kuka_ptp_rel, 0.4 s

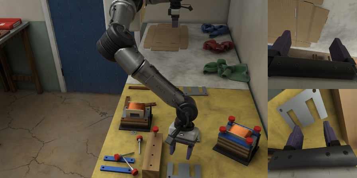R joints 70 90 -111 83 79 -52 -71, 294 -715 65, -6 -22 -97, -95 30 -1, 50. L joints -19 62 7 144 63 -103 44, 263 364 179, 0 0 -100, 0 -100 0, 94. Torso joints 406. Base. Camera 249 -1429 793, -13 83 -54, 99 13 -4

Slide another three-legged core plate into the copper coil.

R: PTP_REL {A1 -2.81, A2 -3.84, A3 -0.36, A4 -10.79, A5 4.39, A6 6.27, A7 -18.65}
L: PTP_REL {A1 -0.05, A2 0.00, A3 0.03, A4 0.02, A5 -0.01, A6 0.00, A7 0.00}
